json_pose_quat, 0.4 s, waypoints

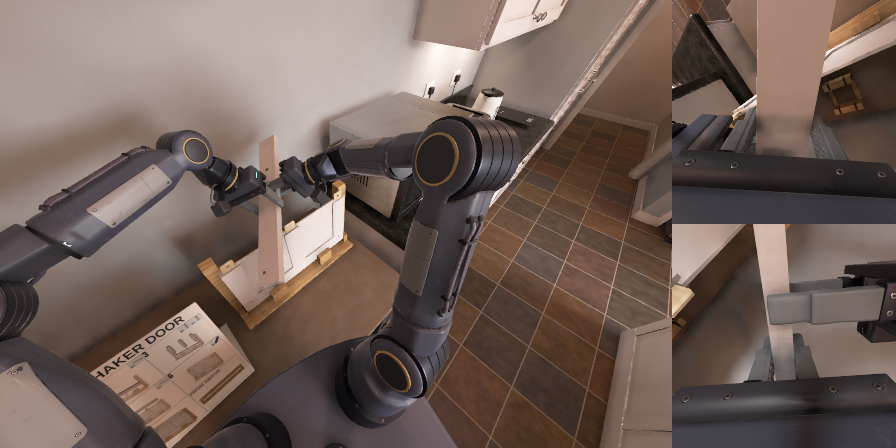R 540 -104 1193, 38 81 -45, -3 50 87, 19. L 495 -85 1186, 2 -49 -87, 39 81 -45, 57. Base. Head -29 49. Camera 42 -38 1597, 58 -32 -75, -48 -88 0
{"right": {"position": [0.540, -0.104, 1.193], "rotation": [0.175, 0.087, 0.847, 0.494], "gripper": 0.019}, "left": {"position": [0.495, -0.085, 1.186], "rotation": [0.060, 0.188, 0.948, -0.248], "gripper": 0.057}, "base": [0.000, 0.000, 0.000], "head": [-0.500, 0.850]}

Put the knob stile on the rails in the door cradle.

{"right": {"position": [0.539, -0.104, 1.193], "rotation": [0.177, 0.084, 0.849, 0.491], "gripper": 0.001}, "left": {"position": [0.495, -0.084, 1.186], "rotation": [0.061, 0.189, 0.948, -0.248], "gripper": 0.080}, "base": [0.000, 0.000, -0.001], "head": [-0.500, 0.849]}
